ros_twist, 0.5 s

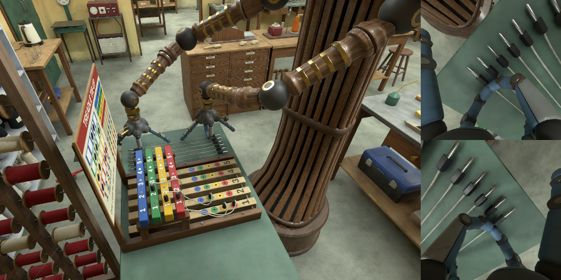R 715 -503 7, 3 6 -100, -41 -91 -7, 0, tips 0 -7 167, 146 0 157, 0 9 167, -146 0 157. L 386 -342 7, 3 6 -100, 43 90 7, 0, tips 0 7 167, 146 0 158, 0 -8 167, -146 0 158. Base. Camera 1078 470 853, -51 -58 -63, -75 66 -1

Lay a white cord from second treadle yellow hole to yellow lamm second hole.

right_twist: {linear: {x: -0.046, y: 0.053, z: 0.153}, angular: {x: -0.11, y: -0.06, z: 0.37}}
right_gripper: {position: 0.000}
right_thumb: {thumb_x: 0.000, thumb_y: 0.024, thumb_z: -0.021}
right_index: {index_x: -0.027, index_y: 0.000, index_z: 0.021}
right_middle: {middle_x: 0.000, middle_y: -0.036, middle_z: -0.033}
right_ring: {ring_x: 0.029, ring_y: 0.000, ring_z: 0.020}
left_twist: {linear: {x: -0.004, y: 0.032, z: 0.110}, angular: {x: -0.11, y: -0.06, z: 0.38}}
left_gripper: {position: 0.000}
left_thumb: {thumb_x: 0.000, thumb_y: -0.023, thumb_z: -0.024}
left_index: {index_x: -0.028, index_y: 0.000, index_z: 0.021}
left_middle: {middle_x: 0.000, middle_y: 0.036, middle_z: -0.033}
left_ring: {ring_x: 0.025, ring_y: 0.000, ring_z: 0.021}
cmd_vel: {linear: {x: 0.000, y: 0.000}, angular: {z: 0.000}}
